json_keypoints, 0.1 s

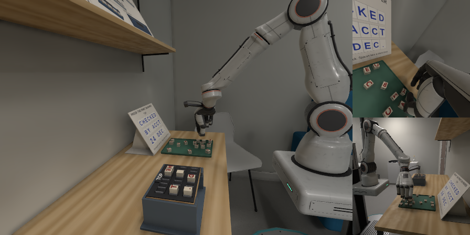R 519 -253 51, 1 -4 -100, 29 -96 4, 9, tips 24 45 155, 25 89 157, 9 61 105, -14 57 94, -31 55 84. Base. Camera 419 679 379, 24 -94 -24, -97 -24 -3
{"arm": {"points": [516.9, -247.7, 170.8, 514.3, -238.8, 50.2, 522.9, -266.6, 51.5], "thumb": [24.3, 44.7, 154.6], "index": [24.9, 88.9, 156.8], "middle": [9.2, 61.3, 105.4], "ring": [-14.4, 57.4, 93.6], "little": [-30.6, 55.5, 84.2]}, "base": [0.0, 0.0, 0.000]}

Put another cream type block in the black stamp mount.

{"arm": {"points": [516.5, -249.0, 162.7, 515.4, -242.3, 42.0, 523.9, -269.6, 43.8], "thumb": [24.4, 45.2, 155.2], "index": [24.6, 88.3, 156.2], "middle": [9.1, 61.5, 105.7], "little": [-29.8, 55.5, 84.3]}, "base": [0.2, 0.0, 0.000]}
